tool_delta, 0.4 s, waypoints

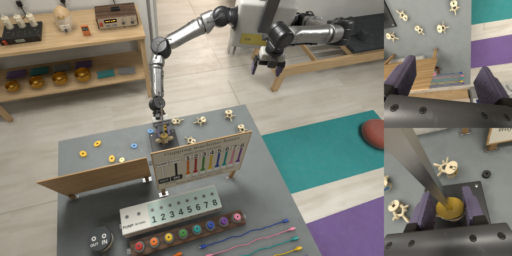R -96 1144 695, 25 51 -82, -96 0 -30, 44. L 351 698 754, 0 100 0, 100 0 -6, 94. Base. Camera 1258, 5 84 54, 100 -5 0

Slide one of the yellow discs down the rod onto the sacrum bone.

R491500505500500501489 L500500501 B500500500
